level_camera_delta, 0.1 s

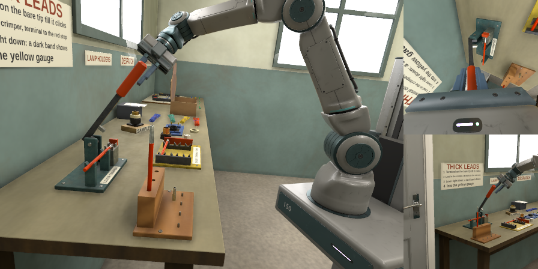R -184 48 743, -51 72 -46, 81 58 2, 20. Base. Camera 312, 2 26 97, 100 -10 0

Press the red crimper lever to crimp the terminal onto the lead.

R482453494502502495480 B500500500
